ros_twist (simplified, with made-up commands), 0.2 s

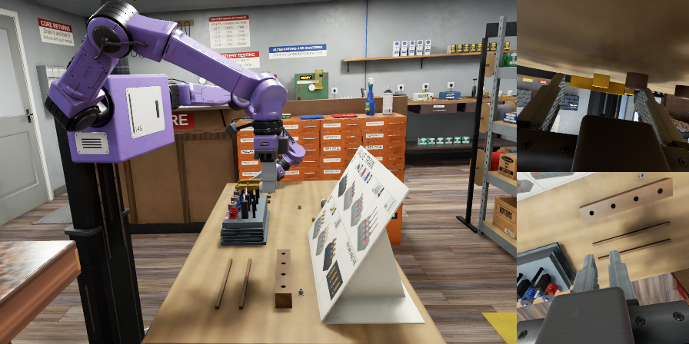R 579 -244 229, 0 0 -100, 8 -100 0, 18. L 359 409 36, -71 -47 -52, 55 -84 0, 88. Base. Camera 782 -1055 474, -26 93 -25, 96 26 -5

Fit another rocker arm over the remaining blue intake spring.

right_twist: {linear: {x: 0.000, y: 0.000, z: 0.000}, angular: {x: 0.00, y: 0.00, z: 0.00}}
right_gripper: {position: 0.018}
left_twist: {linear: {x: -0.015, y: 0.009, z: 0.108}, angular: {x: 0.35, y: -0.73, z: -0.77}}
left_gripper: {position: 0.088}
cmd_vel: {linear: {x: 0.000, y: 0.000}, angular: {z: 0.00}}
